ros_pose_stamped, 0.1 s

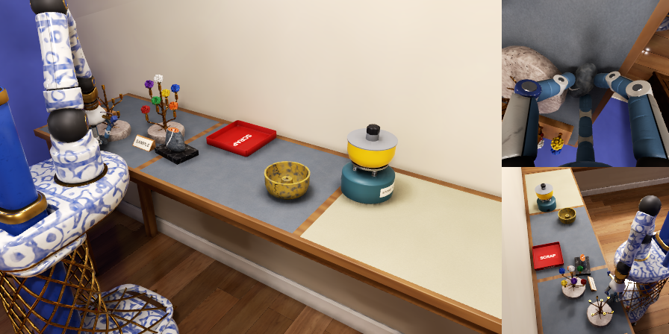R 333 219 895, 19 15 -97, -92 37 -12, 27, tips 0 -23 147, 18 10 146, -17 10 146. Base. Camera -694 -1073 1631, 74 45 -50, 50 -86 -3
pose: {position: {x: 0.3332, y: 0.2195, z: 0.8946}, orientation: {x: -0.562, y: 0.818, z: 0.009, w: 0.120}}
gripper: {position: 0.0270}
thumb: {thumb_x: 0.0000, thumb_y: -0.0233, thumb_z: 0.1465}
index: {index_x: 0.0181, index_y: 0.0104, index_z: 0.1458}
middle: {middle_x: -0.0173, middle_y: 0.0104, middle_z: 0.1462}
base: {forward: 0.0000, left: 0.0000, turn_left: 0.000}

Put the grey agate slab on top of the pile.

pose: {position: {x: 0.3334, y: 0.2194, z: 0.8951}, orientation: {x: -0.562, y: 0.818, z: 0.009, w: 0.120}}
gripper: {position: 0.0121}
thumb: {thumb_x: 0.0000, thumb_y: -0.0161, thumb_z: 0.1440}
index: {index_x: 0.0159, index_y: 0.0057, index_z: 0.1441}
middle: {middle_x: -0.0163, middle_y: 0.0054, middle_z: 0.1442}
base: {forward: 0.0000, left: 0.0001, turn_left: 0.000}
